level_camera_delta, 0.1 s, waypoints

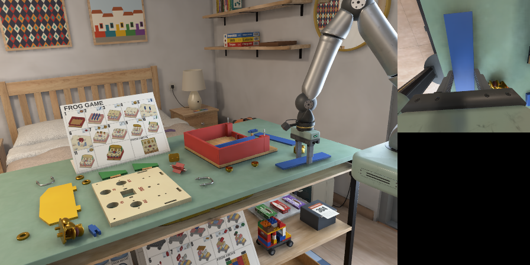R 385 480 1128, 0 100 0, -40 1 92, 49. Base. Camera 502, -2 29 96, 100 7 0

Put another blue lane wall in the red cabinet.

R463482464501498501488 B500501500
